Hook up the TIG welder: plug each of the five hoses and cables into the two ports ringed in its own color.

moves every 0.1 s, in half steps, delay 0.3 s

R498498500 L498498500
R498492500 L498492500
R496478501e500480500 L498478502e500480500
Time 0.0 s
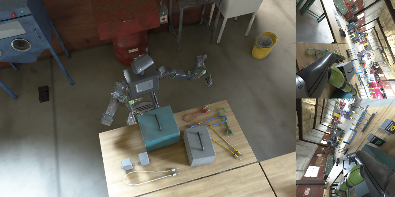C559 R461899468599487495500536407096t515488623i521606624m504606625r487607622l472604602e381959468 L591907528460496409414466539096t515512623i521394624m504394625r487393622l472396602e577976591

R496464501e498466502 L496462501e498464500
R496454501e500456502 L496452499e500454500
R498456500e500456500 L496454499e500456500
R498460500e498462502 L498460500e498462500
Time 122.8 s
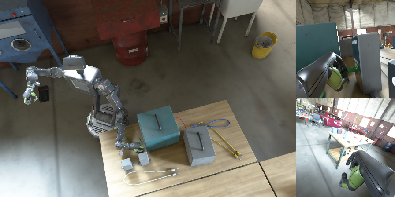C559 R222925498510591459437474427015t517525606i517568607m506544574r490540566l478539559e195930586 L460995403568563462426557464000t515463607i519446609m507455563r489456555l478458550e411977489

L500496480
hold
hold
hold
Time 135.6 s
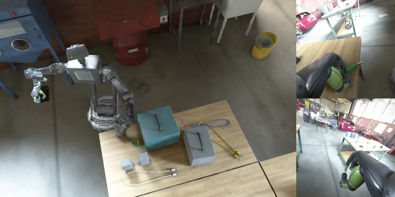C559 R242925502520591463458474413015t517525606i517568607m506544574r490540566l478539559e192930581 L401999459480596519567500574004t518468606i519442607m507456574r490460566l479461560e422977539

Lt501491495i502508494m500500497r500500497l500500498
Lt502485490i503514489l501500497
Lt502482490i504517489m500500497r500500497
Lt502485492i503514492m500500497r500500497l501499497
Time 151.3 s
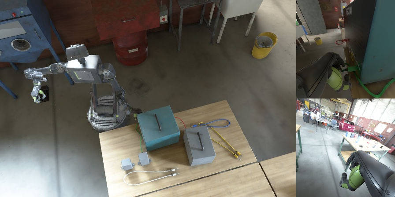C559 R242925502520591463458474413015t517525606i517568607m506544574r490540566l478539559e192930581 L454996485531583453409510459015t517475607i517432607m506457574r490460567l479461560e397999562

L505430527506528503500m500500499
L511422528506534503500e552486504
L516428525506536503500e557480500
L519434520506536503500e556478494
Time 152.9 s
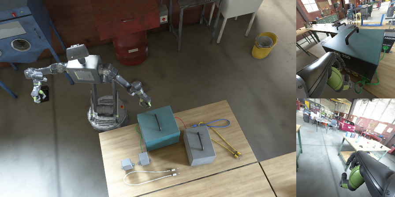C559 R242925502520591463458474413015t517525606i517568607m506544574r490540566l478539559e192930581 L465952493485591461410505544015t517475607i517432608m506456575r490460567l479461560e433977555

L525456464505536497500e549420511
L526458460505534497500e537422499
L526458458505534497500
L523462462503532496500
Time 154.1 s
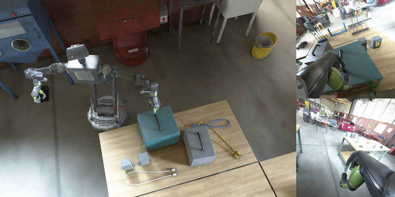C559 R242925502520591463458474413015t517525606i517568607m506544574r490540566l478539559e192930581 L481929475473595487459500591015t517475607i517432608m506456575r490460567l479461560e454931553

hold
hold
hold
hold
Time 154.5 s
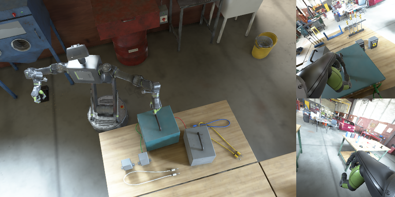C559 R242925502520591463458474413015t517525606i517568607m506544574r490540566l478539559e192930581 L483925472473596491468500595015t517475607i517432608m506456575r490460567l479461560e451924544

hold
L496496501
L494494501
hold
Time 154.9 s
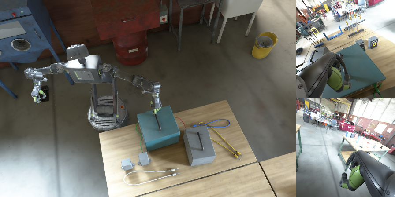C559 R242925502520591463458474413015t517525606i517568607m506544574r490540566l478539559e192930582 L483925472474596491468500595015t517475607i517432608m506456575r490460567l479461560e451924544

hold
hold
B500502500
B500507500
B500515500
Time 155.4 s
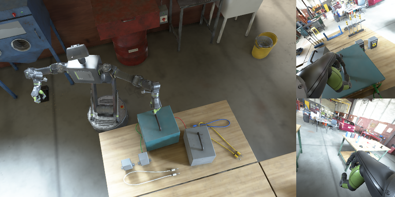C559 R242925502520591463458474413015t517525606i517568607m506544574r490540566l478539559e192930582 L483925472474596491468500595015t517475607i517432608m506456575r490460567l479461560e451924544

B500524500
B500532500
B500539500
B500545501
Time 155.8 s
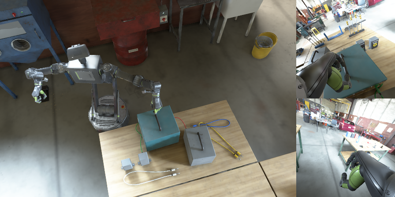C559 R245925502521591463458474413015t517525606i517568607m506544574r490540566l478539559e195930581 L485924471474596491468500595015t517475607i517432608m506456575r490460567l479461560e454924544

B500550501
B500554500
B500558500
B500561500
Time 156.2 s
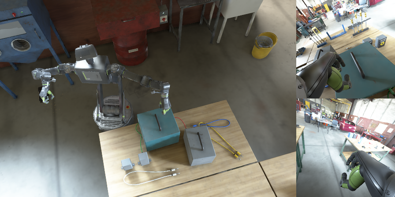C559 R264925500520591463458474413015t517525606i517568607m506544574r490540566l478539559e211930579 L504924470474596491468500595015t517475607i517432608m506456575r490460567l479461560e470924542

B500561500
B500562500
B500560501
B500559501
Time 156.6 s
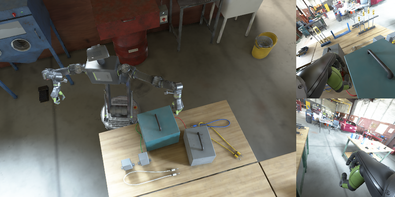C559 R289925498520591463458474413015t517525606i517568607m506544574r490540566l478539559e236930577 L530925468474596491468500595015t517475607i517432608m506456575r490460567l479461560e495924540

B500556500
B500552500
B499547500
B499540500
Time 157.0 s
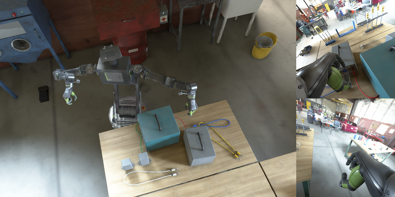C559 R316925495520591463458474413015t517525606i517568607m506544574r490540566l478539559e262930574 L556925465474596491468500595015t517475607i517432608m506456575r490460567l479461560e521924538

B500534500
B500527501
B500519501
B500510500
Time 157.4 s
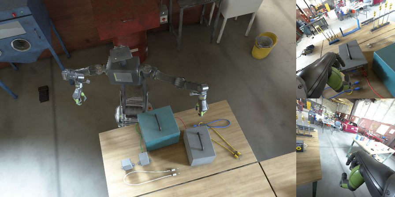C559 R336924493520591463458474413015t517525606i517568607m506544574r490540566l478539559e283930573 L576925464474596491468500595015t517475607i517432608m506456575r490460567l479461560e542924536

hold
hold
hold
hold
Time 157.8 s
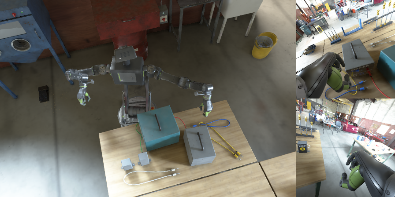C559 R343924492520591463458474413015t517525606i517568607m506544574r490540566l478539559e291930572 L583925463474596491468500595015t517475607i517432608m506456575r490460567l479461560e551924535

hold
hold
hold
hold
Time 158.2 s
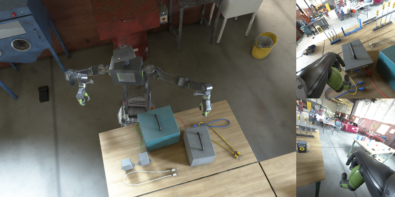C559 R341925493521591463458474413015t517525606i517568607m506544574r490540566l478539559e291930572 L582924463474596491468500595015t517475607i517432608m506456575r490460567l479461560e550924535

hold
L497520504
L497546504
L499564506e519532548
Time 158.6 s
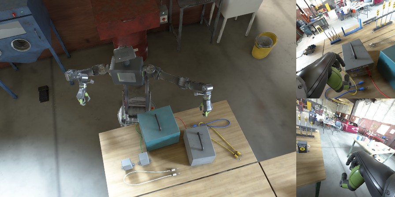C559 R342925493520591463458474413015t517525606i517568607m506544574r490540566l478539559e292930572 L583925463474596491468500595015t517475607i517432608m506456575r490460567l479461560e550924535

L501570508e522524557
L499572508
L497570507500500502500
L495568507e503536527
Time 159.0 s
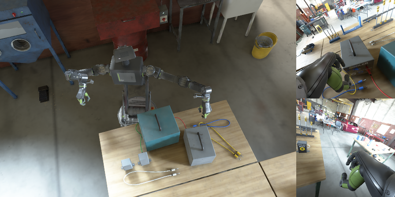C559 R342925493520591464458474413015t517525606i517568607m506544574r490540566l478539559e291930572 L582935463474596491468500595015t517475607i517432608m506456575r490460567l479461560e553929541

L497572506e492558509
L497590506e488568510
L499600508e487566516
L498606510
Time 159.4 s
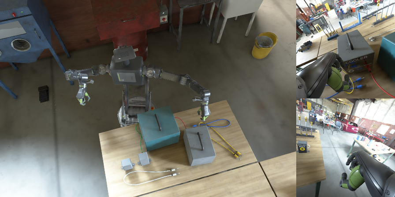C559 R342925493520591463458474413015t517525606i517568607m506544574r490540566l478539559e292930572 L582950464474596491468500595015t517475607i517432608m506456575r490460567l479461560e555935551

L497602507
L495602505
L498598502
L498586498
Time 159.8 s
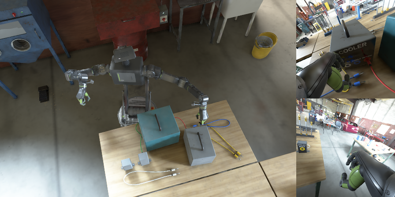C559 R342925493520591463458474413015t517525606i517568607m506544574r490540566l478539559e292930572 L582972465474596491469500595015t517475607i517432608m506456575r490460567l479461560e552949553

L499568496
L499550494
L499532492
L501514496
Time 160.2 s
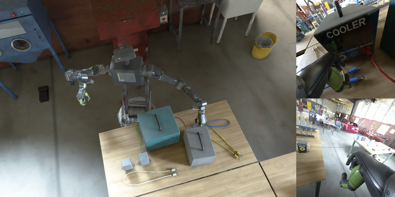C559 R342925493520591463458474413015t517525606i517568607m506544574r490540566l478539559e292930572 L582993464473596491469500595015t517475607i517432608m506456575r490460567l479461560e548959554

L500502500
hold
hold
hold
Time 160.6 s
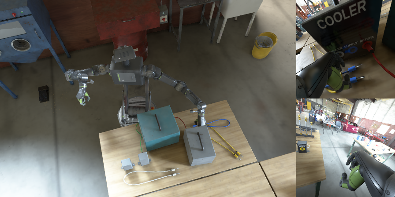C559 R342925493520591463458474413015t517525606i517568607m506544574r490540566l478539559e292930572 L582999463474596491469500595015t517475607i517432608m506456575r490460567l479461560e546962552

L510502502t500498500
L524510502t501495498i501505498m500500498r500500498l500500499
L538518503t501496500i501504500m500500499r500500499l500501500
L544524502500500498500t501495498i501505498m500500499r500500499l500500499
L532528502t500499501i500501501m500500501r500500501l500500501
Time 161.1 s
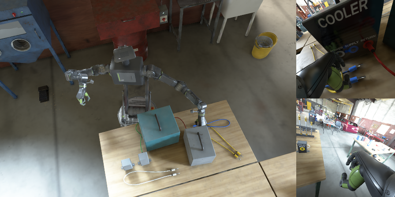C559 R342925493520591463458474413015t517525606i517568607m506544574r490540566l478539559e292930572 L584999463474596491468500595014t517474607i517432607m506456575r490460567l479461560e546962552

L516528501t500497499i500505499m501500500r500500499l500499499
L504520503t500501501i500500501m500500501r500500501l500500501
L498510502
L486508499
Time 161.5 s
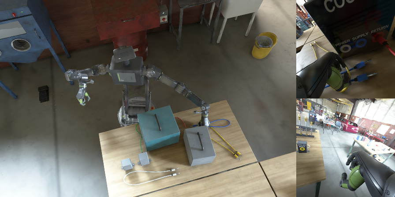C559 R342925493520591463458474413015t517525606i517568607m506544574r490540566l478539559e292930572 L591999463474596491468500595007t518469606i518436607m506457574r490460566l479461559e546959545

L474506495t498502502i499498501
L469506494t499503502
L465508491i499498501
L463508491t500504503
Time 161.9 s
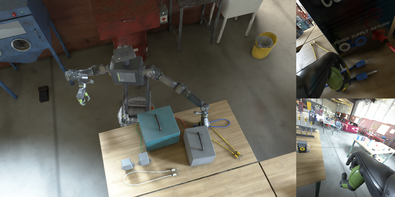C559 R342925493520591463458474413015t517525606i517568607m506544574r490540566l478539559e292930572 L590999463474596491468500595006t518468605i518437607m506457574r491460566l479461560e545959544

L465508493i499497501
L476510496t500505503
L486512499i499497502
Lt500506504i499496502
